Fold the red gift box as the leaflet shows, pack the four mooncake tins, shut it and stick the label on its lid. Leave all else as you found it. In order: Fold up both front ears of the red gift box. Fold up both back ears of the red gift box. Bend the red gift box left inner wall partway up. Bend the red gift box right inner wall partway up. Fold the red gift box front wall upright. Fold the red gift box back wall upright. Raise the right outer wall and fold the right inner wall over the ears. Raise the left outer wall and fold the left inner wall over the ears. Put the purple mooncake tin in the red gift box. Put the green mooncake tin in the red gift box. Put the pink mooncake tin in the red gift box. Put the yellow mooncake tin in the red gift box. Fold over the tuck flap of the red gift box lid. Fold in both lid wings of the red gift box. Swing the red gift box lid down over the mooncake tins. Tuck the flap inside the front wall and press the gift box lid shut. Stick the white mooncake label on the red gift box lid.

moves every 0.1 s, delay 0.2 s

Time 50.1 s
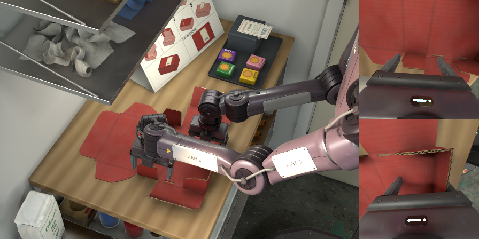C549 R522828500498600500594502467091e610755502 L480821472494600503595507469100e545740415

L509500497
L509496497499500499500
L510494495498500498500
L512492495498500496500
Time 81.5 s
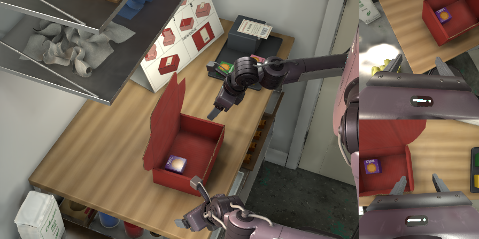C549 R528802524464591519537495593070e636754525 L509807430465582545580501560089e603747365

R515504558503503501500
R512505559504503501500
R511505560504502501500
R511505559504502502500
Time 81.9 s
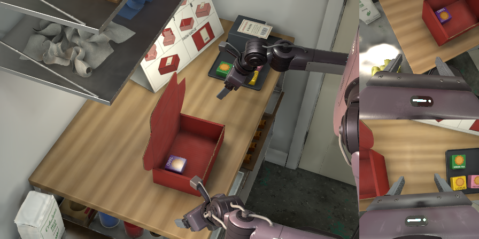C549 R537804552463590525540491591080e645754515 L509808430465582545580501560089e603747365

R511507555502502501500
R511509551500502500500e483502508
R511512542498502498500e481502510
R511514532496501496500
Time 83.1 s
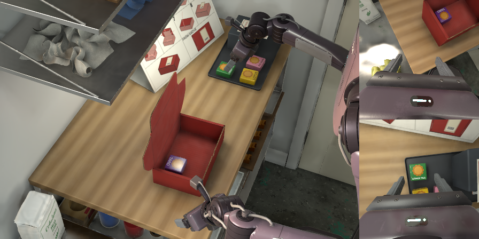C549 R545813587467592523542493590080e631756518 L509807430465582545580501560089e603747365

R495523504494500496500
R499520501497500498500
R501513499
R501506499500500500478
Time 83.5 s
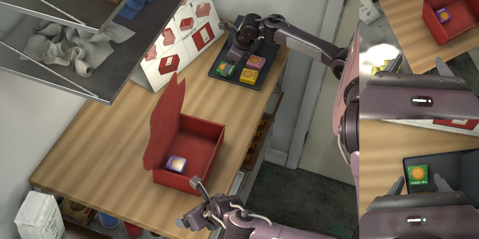C549 R543823589473595515542498591072e624755523 L509808430465582545580501560089e603747365

R501503499
hold
R501501500
hold
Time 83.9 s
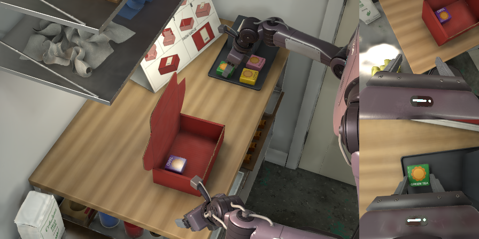C549 R543824589473595515542498591055e624755524 L509807430465582545580501560089e603747365

R501501500500500501494
hold
hold
R500484498501500500500
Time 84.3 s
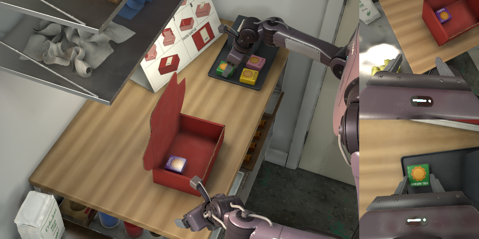C549 R543824589472595515542498591055e624755524 L509808430465582545580501560089e603747365

R499467493502500501500
R494456480506499504500
R490455464509499506500
R489463450507498505500
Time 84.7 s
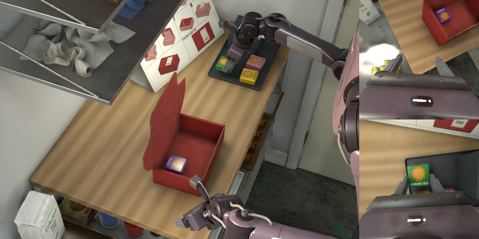C549 R541813585470594519542495591055e627756519 L509808430465582545580501560089e603747365

R489476442503498502500
R490488439499498500500
R490495437497498498500
R490498437496498497500
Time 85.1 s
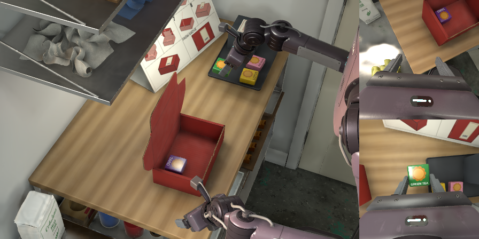C549 R537801561466591523539491591055e639756515 L509807430465582545580501560089e603747365

R489499437496498497500
R482498439496498498500
R475499442496498498500
R467500445
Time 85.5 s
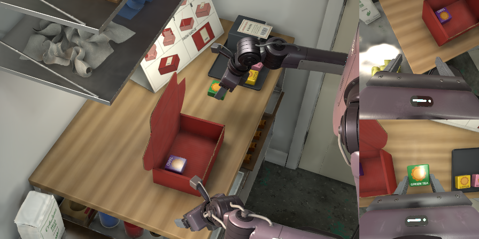C549 R530800533469594517537495593055e638755519 L509807430465582545580501560089e603747365

R462501449498499499500
R460504453498499499500
R462509456498499499500
R473522472498499500500
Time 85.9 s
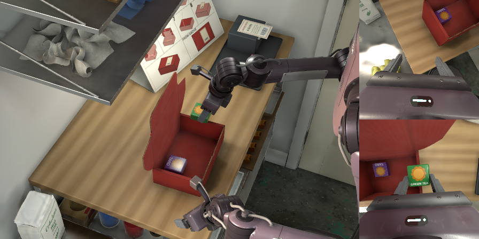C549 R514802510471595514535497593055e619755520 L509808430465582545580501560089e603747365

R484534488
R492538498
R496534502
R500528503
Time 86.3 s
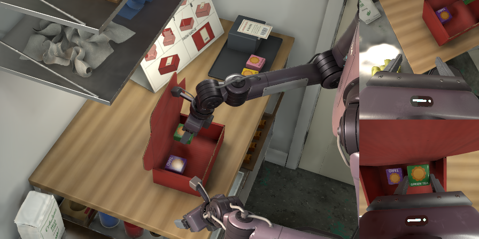C549 R505815502472595513535498594055e608754516 L509808430465582545580501560089e603747365

R501520501500500500515
R501510500
hold
R502500501
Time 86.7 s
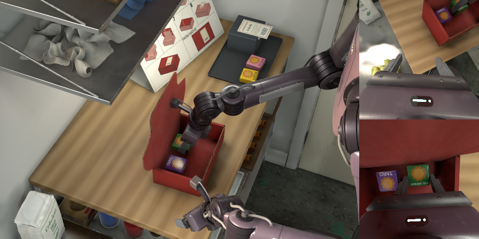C549 R504824503472595513535498594055e607754515 L509808430465582545580501560089e603747365

hold
hold
R502496501
R504480500500500501500
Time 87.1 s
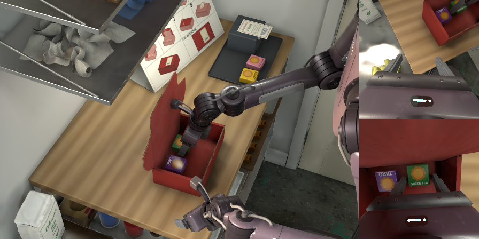C549 R504824503472595512535498594070e607754515 L509808430465582545580501560089e603747365

R508462500501500502500
R518453506502503504500
R528453515502508506500
R536469530501515506500
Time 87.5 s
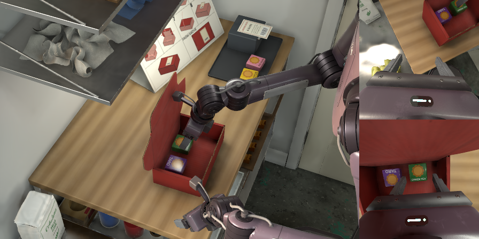C549 R508810503469594514536498593070e613755519 L509808430465582545580501560089e603747365

R541488543500522504500
R543497550500526503500
R542499551500527503510
R540500552499528503500
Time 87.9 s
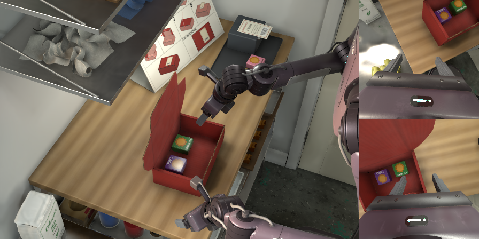C549 R525802520468591525562501578070e629753531 L509807430465582545580501560089e603747365

R538501553499530504500
R536503554500532504500
R535505555500533503500
R534505556500534503500
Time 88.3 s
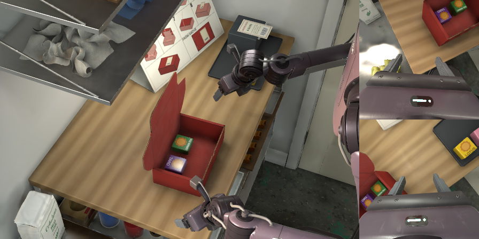C549 R541803543476590536590506543080e642750535 L509807430465582545580501560089e603747365

R533505556500534504500
R533504556500534504500
R533505555500533504500
R531507552499530502500
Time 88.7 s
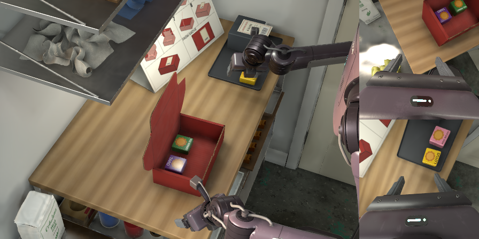C549 R555805568492590543599512493080e646750532 L509808430465582545580501560089e603747365

R527509549497524501500
R520512541496515499500
R514515530495506496500
R508511519496501497500
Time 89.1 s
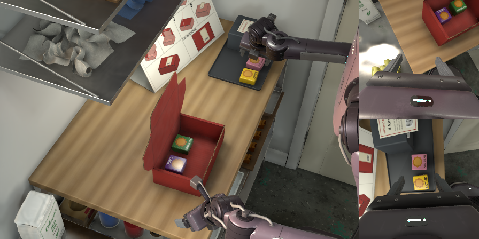C549 R567809589506592540590512457080e641753526 L509807430465582545580501560089e603747365

R504506510498500498500
R502502504499500499500
R501499501
hold
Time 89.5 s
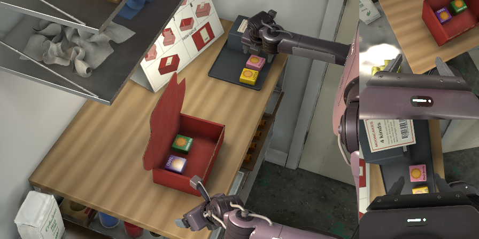C549 R569813596510593535589507456080e636754526 L509807430465582545580501560089e603747365

hold
hold
hold
R502511505496500497492
R502522508492499495500
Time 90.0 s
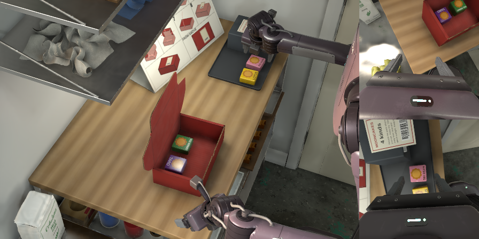C549 R569813595510593535589507456080e636754526 L509807430465582545580501560089e603747365

R500524506493499496500e482500503
R500520502e490500501
R502513500
R502507498
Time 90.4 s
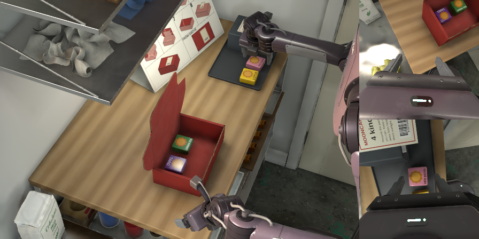C549 R569821598516595527590498456075e628754527 L509808430465582545580501560089e603747365

R501502499
hold
hold
R501499500500500500478
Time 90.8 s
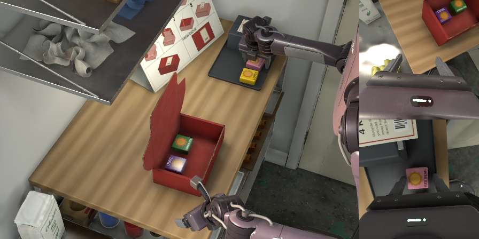C549 R570824598515595527590498456072e628755526 L509807430465582545580501560089e603747365

R501499500
R501500500
hold
hold
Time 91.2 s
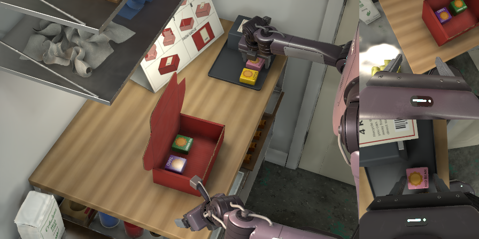C549 R570825598515595527590498456072e628755526 L509807430465582545580501560089e603747365

hold
hold
R501499499500500500494
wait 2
R500483498501498501500
R498466494502495502500
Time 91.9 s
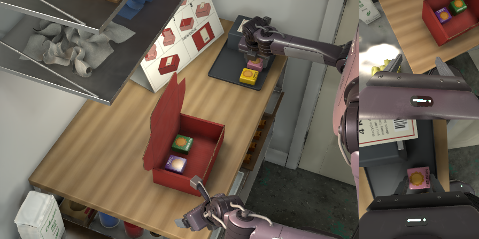C549 R570825598515595527590498456055e628755526 L509807430465582545580501560089e603747365

R495457482506486504500
R489457468509476505500
R482464456508471505500
R475475449505469503500
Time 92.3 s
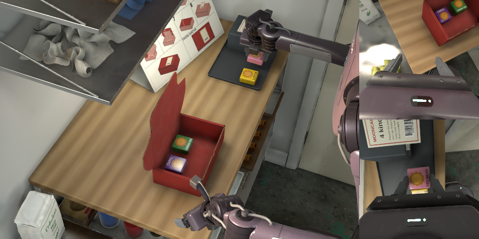C549 R567810593506593535596505471055e641754524 L509808430465582545580501560089e603747365

R470487446502469499500
R468495446500471497500
R467499446499471496500
R467499446499471497500
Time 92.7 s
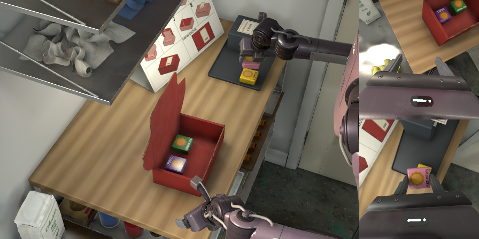C549 R556801570487591539598507517055e649752525 L509807430465582545580501560089e603747365

R468498445499472497500
R469497445499472496500
R470498444499474496500
R471499443499477497500
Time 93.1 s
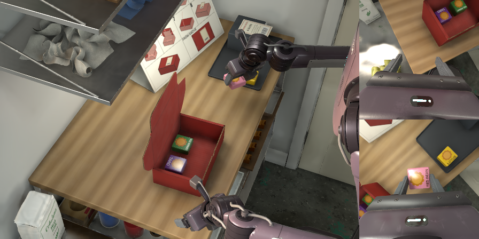C549 R542801546477592530582502557055e643753527 L509807430465582545580501560089e603747365

R474500442499481498500
R478500441499484498500
R480500441499487499500
R481500440499489499500
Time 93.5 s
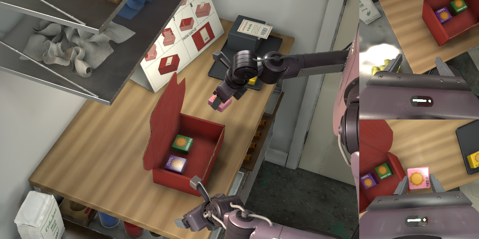C549 R529801521473594521559499580055e631754527 L509808430465582545580501560089e603747365

R482500440500489499500
R482501440500489499500
R482506445499490499500
R483513452499492499500
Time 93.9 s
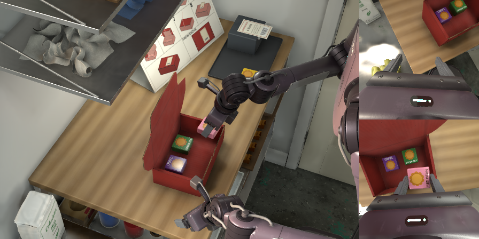C549 R520801494471594517544498590055e616754523 L509808430465582545580501560089e603747365

R487526472499495499500
R491536491499498500500
R496536501
R498531503
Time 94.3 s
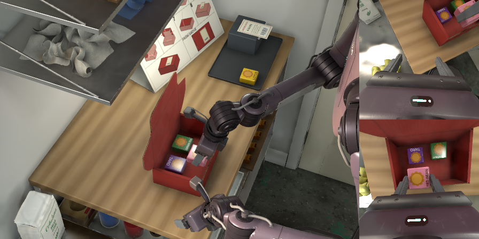C549 R513810477472595513535497594055e607754514 L509808430465582545580501560089e603747365

R498525503e495499497
R497518503500500500515
R498509502
R500502501
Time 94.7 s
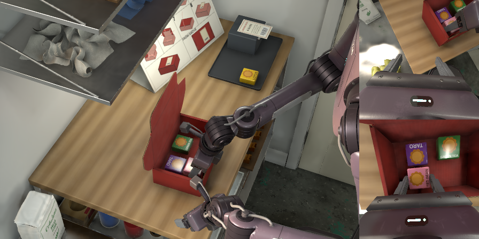C549 R511823478472595513535498594055e605754512 L509808430465582545580501560089e603747365

hold
hold
hold
R502497501
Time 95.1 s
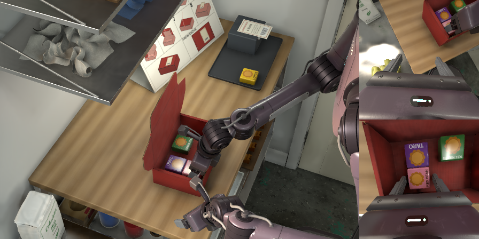C549 R511825478472595513534498594070e605754512 L509808430465582545580501560089e603747365

R504483500500500501500
R507466499
R514455503501500503500
R521453510502500506500
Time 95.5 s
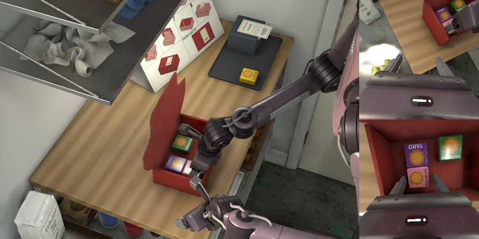C549 R511820478471595513535498594070e607754514 L509808430465582545580501560089e603747365

R523467528503500505500
R522484547
R520494557502500501500
R519497558
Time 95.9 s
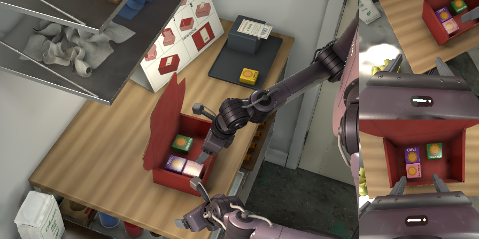C549 R520803486465592515534498594070e618754527 L509808430465582545580501560089e603747365

R519498558
R519499557502500500510
R521499557503500501500
R522500556
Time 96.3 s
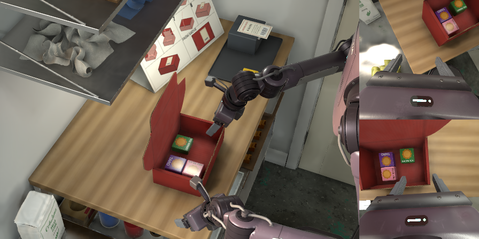C549 R528802512464592516534497594070e636753529 L509808430465582545580501560089e603747365

R526502554503501501500
R530503553504501501500e529494490
R533503552504500501500e527493489
R534504549504500501500e524493488
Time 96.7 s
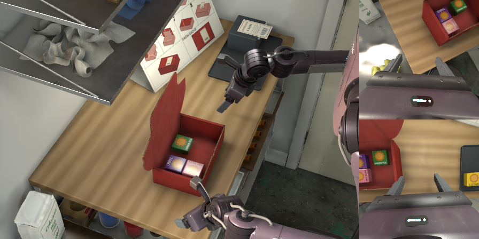C549 R538803536463591520534493594080e651752522 L509808430465582545580501560089e603747365

R535505549504500501500e521492490
R535506548503501501500e517493493
R532508546502501500500e509497495
R528510543500500499500e500501498
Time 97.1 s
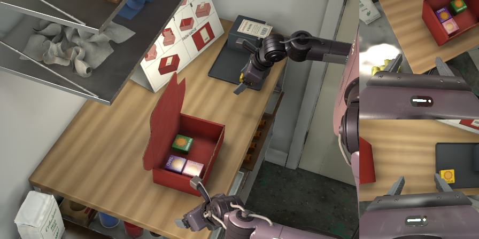C549 R553805558462589525534489593080e660748517 L509807430465582545580501560089e603747365

R521513536497500498500
R513514527495500497500
R507510518496500497500
R504505510498500498500
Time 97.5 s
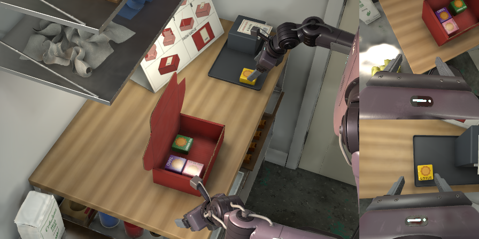C549 R563809574463590524534489593080e659749517 L509807430465582545580501560089e603747365

R503502503
R502500500
hold
hold
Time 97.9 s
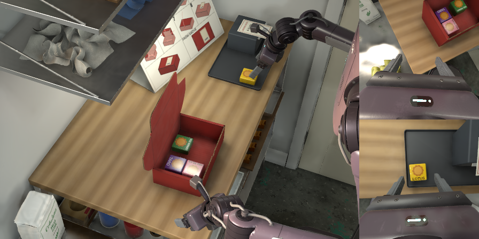C549 R565813579466592520534492594080e654751520 L509807430465582545580501560089e603747365

hold
hold
R497511502496501497492
R494522504492501494500
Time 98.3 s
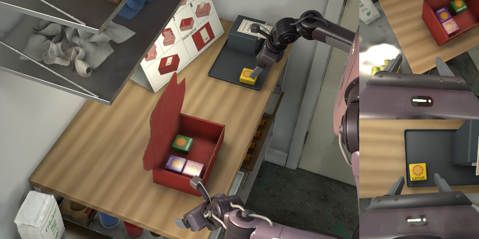C549 R565813579466592520534492594080e654751520 L509807430465582545580501560089e603747365

R494524503493500496500
R498520501497500498500
R501513499
R501506499500500500478
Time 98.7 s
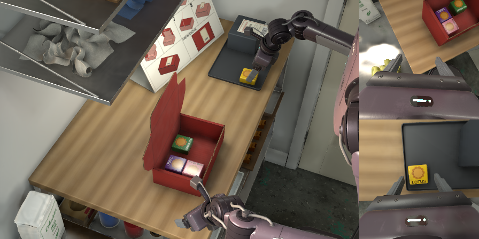C549 R563822581471595512534498594073e646752524 L509808430465582545580501560089e603747365

R502503499
hold
hold
hold
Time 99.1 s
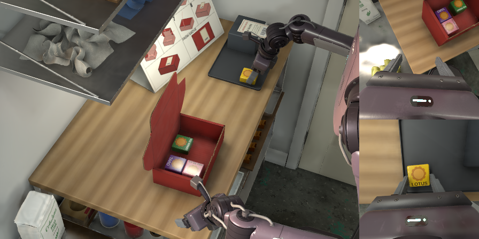C549 R563824581472595512534498594055e646752525 L509807430465582545580501560089e603747365

R500501499500500501494
hold
hold
R500485498501500500500
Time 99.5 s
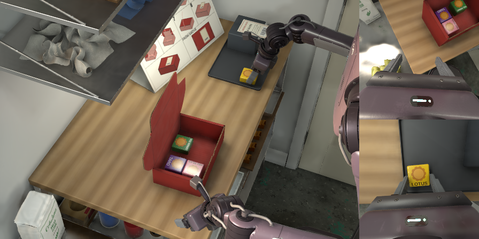C549 R563824581471595512534498594055e646752525 L509807430465582545580501560089e603747365

R498468493502500501500
R493456481506500504500
R488455467509500506500
R480463455507500505500
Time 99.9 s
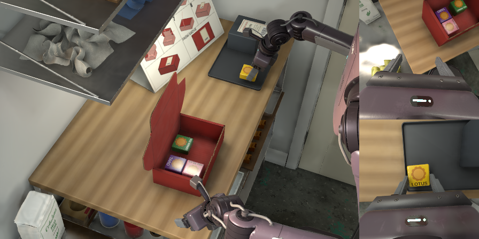C549 R562815579470594515534496594055e649753520 L509808430465582545580501560089e603747365

R472475450503500503500
R466487449500500500500
R464495448497500498500
R464498448496500498500
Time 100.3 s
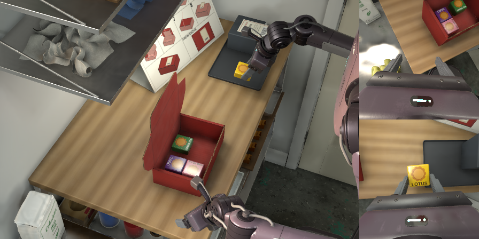C549 R552801559465591522535490593055e653752518 L510807430465582545580501560089e603747365

R466498447496500498500
R470498445496499498500
R473499442496499498500
R477500440497500499500
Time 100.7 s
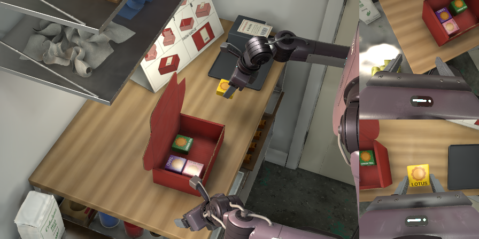C549 R536801535469593518535494594055e641754522 L509808430465582545580501560089e603747365

R480501440498500499500
R482505442498500499500
R483511448
R487524467498499500500
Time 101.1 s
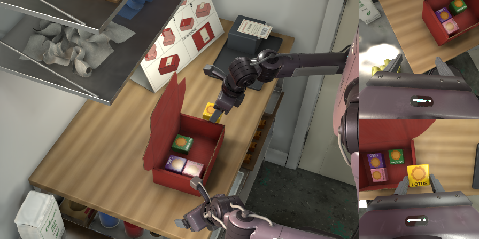C549 R526801509471595514535497594055e627755525 L509808430465582545580501560089e603747365

R491536486
R495537497
R497532502
R497526503
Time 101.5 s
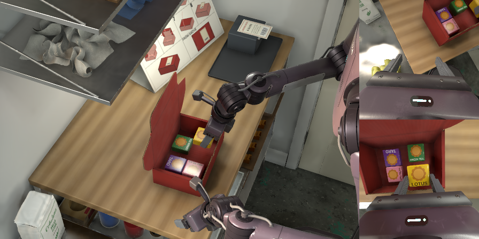C549 R520814497472595513534498594055e619754524 L509808430465582545580501560089e603747365

R497519503500500500515e491499502
R498509502e493499502
R500502501
hold
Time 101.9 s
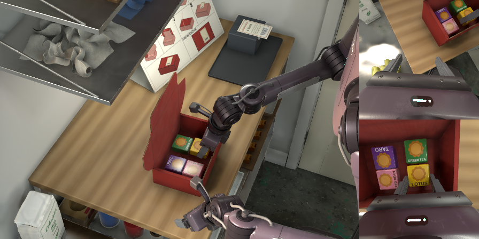C549 R518824498472595513534498594055e616754525 L509808430465582545580501560089e603747365

R502499500
hold
R502497500 L500498502501498500521
R504482500500500501500 L497489509508488499500
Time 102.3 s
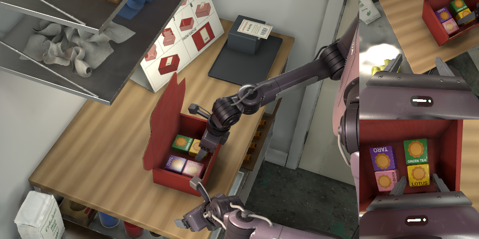C549 R518824498472595512534498594070e616754525 L509807430465582545580501560089e603747365

R508465500501500502530 L493479516516478498500
R514453504502500506500 L492474519519474497500
R519449511503499511500 L493475519520474496500
R516458528506496516500 L493476519521475495500
